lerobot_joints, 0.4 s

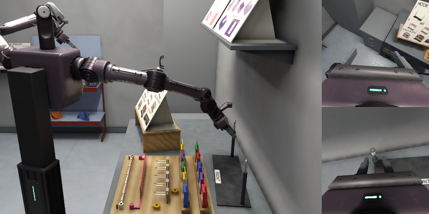R joints 34 83 -58 51 -37 -19 132, 371 -863 140, 16 -65 -75, -97 -24 0, 40. L joints 143 59 -122 97 -53 31 97, 587 221 510, 48 -50 -72, -72 -69 0, 110. Torso joints 852. Base. Camera -1174 -1015 827, 89 32 -33, 34 -94 0
{"right_j1.pos": 34.0, "right_j2.pos": 83.4, "right_j3.pos": -58.4, "right_j4.pos": 50.6, "right_j5.pos": -37.0, "right_j6.pos": -18.5, "right_j7.pos": 131.8, "right_grip.pos": 36, "left_j1.pos": 143.3, "left_j2.pos": 58.7, "left_j3.pos": -121.8, "left_j4.pos": 96.7, "left_j5.pos": -53.4, "left_j6.pos": 31.3, "left_j7.pos": 96.8, "left_grip.pos": 100, "t1.pos": 852.0, "forward.pos": 0.0, "left.pos": 0.0, "turn_left.pos": 0.0}

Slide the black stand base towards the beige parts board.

{"right_j1.pos": 34.7, "right_j2.pos": 81.2, "right_j3.pos": -58.2, "right_j4.pos": 46.8, "right_j5.pos": -36.0, "right_j6.pos": -17.9, "right_j7.pos": 129.3, "right_grip.pos": 36, "left_j1.pos": 143.4, "left_j2.pos": 58.8, "left_j3.pos": -121.8, "left_j4.pos": 96.8, "left_j5.pos": -53.4, "left_j6.pos": 31.3, "left_j7.pos": 96.7, "left_grip.pos": 100, "t1.pos": 852.0, "forward.pos": 0.0, "left.pos": 0.0, "turn_left.pos": 0.0}
